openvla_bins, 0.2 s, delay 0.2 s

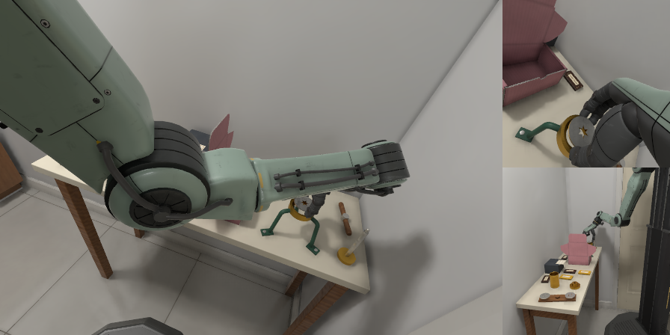R 148 93 616, -18 76 62, -7 -64 77, 50, tips 20 21 149, 31 91 150, 8 90 150, -14 51 67. Base. Camera 555, 18 -76 -62

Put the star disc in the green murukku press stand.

128 128 128 128 128 128 116 128 126 128 128 129 128 128 129 128 128 128 128 128 128 128
